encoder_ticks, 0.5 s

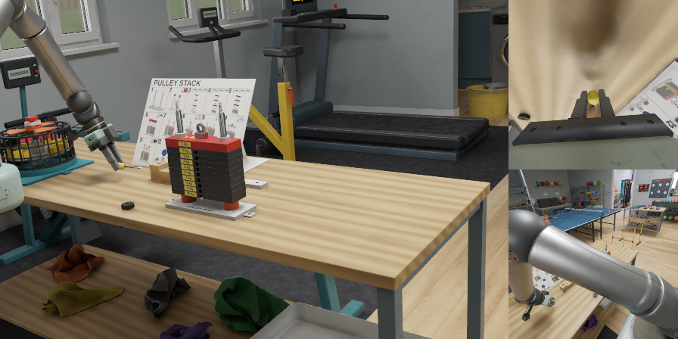R joints -33 53 -13 100 -30 31 117, 557 126 829, 17 -38 -91, 91 42 0, 20. Torso joints 584. Base. Camera -536 -1310 1294, 74 61 -28, 61 -78 -9
1667,2656,1905,3189,1711,2402,3382,20,584,0,0,2048

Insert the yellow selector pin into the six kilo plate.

1709,2554,1936,3247,1708,2428,3340,0,584,0,0,2048
